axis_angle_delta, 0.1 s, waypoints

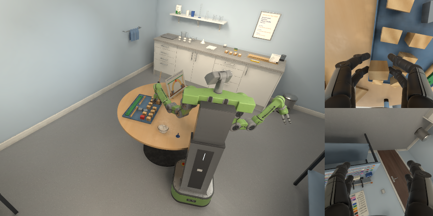R 267 -711 343, 24 -66 -71, 94 -3 35, 126, tips 18 -74 147, 18 74 147, -18 74 147, -18 -74 147. L 521 545 82, 20 -1 -98, -2 100 -2, 39, tips 18 28 147, 18 -28 147, -18 -29 147, -18 29 147. Base. Camera -1183 252 1332, 79 11 -61, 18 -98 6

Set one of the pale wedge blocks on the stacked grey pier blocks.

right rotation: -0.34 0.29 0.89 0.7; thumb: 0.0 0.0 0.0; index: 0.0 0.0 0.0; middle: 0.0 0.0 0.0; ring: 0.0 0.0 0.0
left position: 1.6 -2.7 0.5; rotation: -0.17 0.44 0.88 13.8; thumb: 0.0 0.0 0.0; index: 0.0 0.0 0.0; middle: 0.0 0.3 -0.1; ring: 0.0 -0.3 -0.1
base: 0.0 0.0 0.0
